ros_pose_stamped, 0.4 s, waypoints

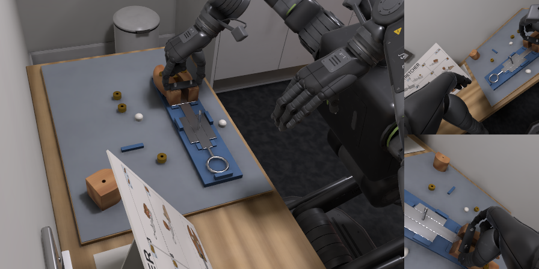R 462 -175 81, 0 3 -100, 100 8 0, 45, tips 15 5 125, 15 84 126, 6 45 63, -10 43 56, -22 42 51. L 310 106 208, 0 0 -100, -100 0 0, 96, tips 15 12 123, 21 -106 124, 4 -106 125, -13 -107 122, -28 -104 102. Camera 715 605 718, -27 -66 -70, -95 30 9
right_pose: {position: {x: 0.4620, y: -0.1745, z: 0.0809}, orientation: {x: -0.680, y: -0.733, z: -0.010, w: 0.009}}
right_gripper: {position: 0.0448}
right_thumb: {thumb_x: 0.0150, thumb_y: 0.0049, thumb_z: 0.1245}
right_index: {index_x: 0.0150, index_y: 0.0842, index_z: 0.1256}
right_middle: {middle_x: 0.0064, middle_y: 0.0453, middle_z: 0.0625}
right_ring: {ring_x: -0.0100, ring_y: 0.0431, ring_z: 0.0560}
right_little: {little_x: -0.0220, little_y: 0.0418, little_z: 0.0507}
left_pose: {position: {x: 0.3103, y: 0.1057, z: 0.2084}, orientation: {x: 0.708, y: -0.706, z: 0.000, w: 0.000}}
left_gripper: {position: 0.0960}
left_thumb: {thumb_x: 0.0151, thumb_y: 0.0120, thumb_z: 0.1231}
left_index: {index_x: 0.0211, index_y: -0.1057, index_z: 0.1242}
left_middle: {middle_x: 0.0040, middle_y: -0.1062, middle_z: 0.1253}
left_ring: {ring_x: -0.0125, ring_y: -0.1069, ring_z: 0.1215}
left_little: {little_x: -0.0281, little_y: -0.1044, little_z: 0.1022}

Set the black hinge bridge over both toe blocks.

right_pose: {position: {x: 0.4614, y: -0.1746, z: 0.0942}, orientation: {x: -0.680, y: -0.733, z: -0.010, w: 0.009}}
right_gripper: {position: 0.0493}
right_thumb: {thumb_x: 0.0151, thumb_y: 0.0028, thumb_z: 0.1245}
right_index: {index_x: 0.0150, index_y: 0.0898, index_z: 0.1256}
right_middle: {middle_x: 0.0064, middle_y: 0.0443, middle_z: 0.0675}
right_ring: {ring_x: -0.0100, ring_y: 0.0432, ring_z: 0.0590}
right_little: {little_x: -0.0220, little_y: 0.0408, little_z: 0.0517}
left_pose: {position: {x: 0.3101, y: 0.1056, z: 0.2084}, orientation: {x: 0.708, y: -0.706, z: 0.000, w: 0.000}}
